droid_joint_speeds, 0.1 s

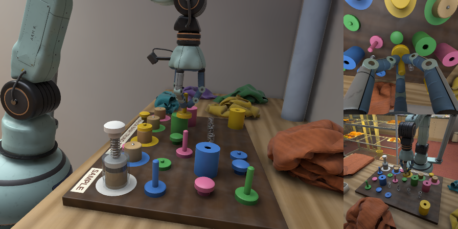R joints 12 3 96 3 70 -73, 421 -84 137, 1 0 -100, 50 87 1, 5, tips 0 -9 145, 10 5 146, -10 5 146. Torso joints 146. Base. Camera 368 -687 297, 3 95 -31, 100 -2 4

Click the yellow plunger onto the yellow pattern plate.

[0.12, -0.52, 0.64, 0.02, -0.12, -0.13, 0.78, 0.000, 0.000, 0.000, 0.000, 0.000, 0.000, 0.000, 0.000, 0.000, 0.000, 0.000, 0.000, 0.00]
